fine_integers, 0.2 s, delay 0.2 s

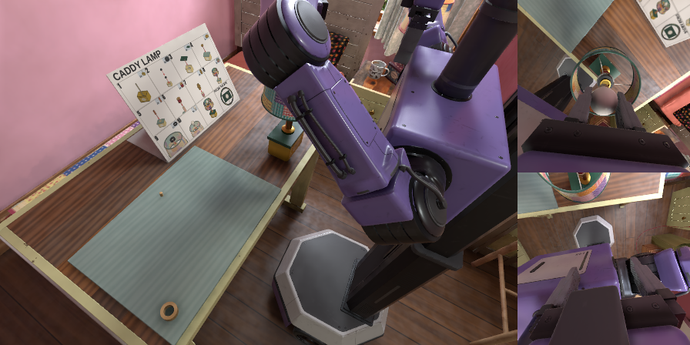R 147 -146 1166, 0 0 -100, 0 -100 0, 94. L 381 -105 1112, 0 1 -100, 52 -85 -1, 43. Base. Camera 175 546 1436, 26 -58 -77, -89 -46 5
14677,-14576,116600,-31410,0,16,9400,38078,-10508,111196,-30103,-8521,-87,4265,0,0,0

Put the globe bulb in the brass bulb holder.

14730,-14454,116634,-31409,0,20,9400,37433,-11606,107936,-30175,-8635,-25,3075,0,-7,0
